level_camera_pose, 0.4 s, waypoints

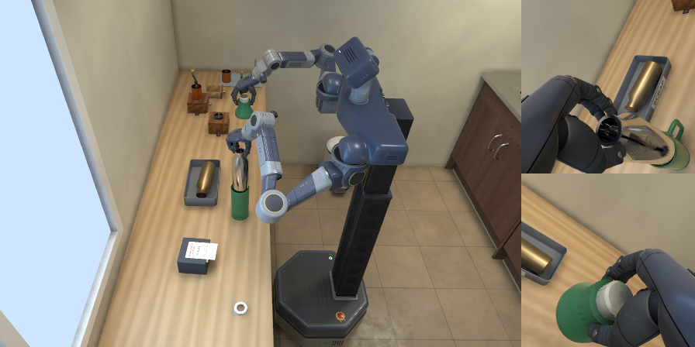R -41 984 1554, 0 100 0, -100 0 7, 50, tips 16 15 124, 24 80 126, 7 80 126, -10 43 56, -22 42 51. L -47 985 1199, 0 100 1, 78 1 -63, 33, tips 15 -23 124, 24 -70 125, 6 -70 125, -10 -43 56, -22 -42 51. Base. Camera 1346, 2 67 74, 100 -3 0
R490746638500600500400500507050t500500500i500500500m500500500r500500500l500500500 L488746550500600501578501437033t500500500i500500500m500500500r500500500l500500500 B500500500

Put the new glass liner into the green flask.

R490746639500600500400500507035t504541486i498477496m500479495 L488771550500600501578501437018t501484496i499508498m500509497
